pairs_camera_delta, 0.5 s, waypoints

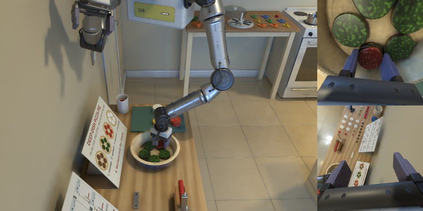R -202 -243 852, 4 99 -15, -85 -5 -53, 94. L 13 192 1418, -1 80 60, -88 -29 37, 49. Base. Camera 1044, 1 -80 -60

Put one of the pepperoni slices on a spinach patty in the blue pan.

L: position x=+0 y=+1 z=+1 rotation rx=-0.1 ry=+0.0 rz=+0.0 grip=+13 | base forward=+0 left=+0 turn_left=+0.0
